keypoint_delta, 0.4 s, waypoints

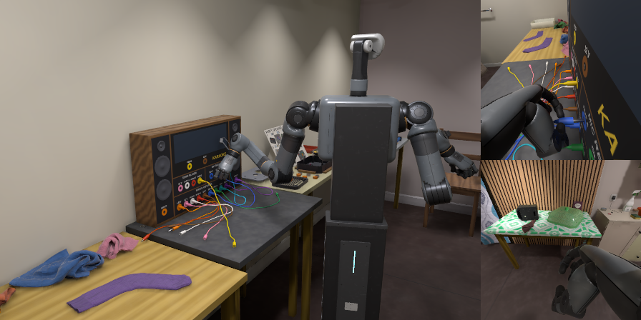R 988 496 1645, 33 84 43, 65 13 -75, 10, tips 17 28 107, 26 65 109, 6 44 75, -13 40 67. L -121 573 1879, -37 88 31, 25 -23 94, 1, tips 17 -32 108, 25 -55 109, 6 -45 64, -14 -43 56. Base. Camera 702, 0 25 97, 100 1 0

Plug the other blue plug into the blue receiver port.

R500500500503501496497499503t501500500i500500500m500501500r500500501 L502507502477486506480485515t501489495i499509494m500500500r500501500
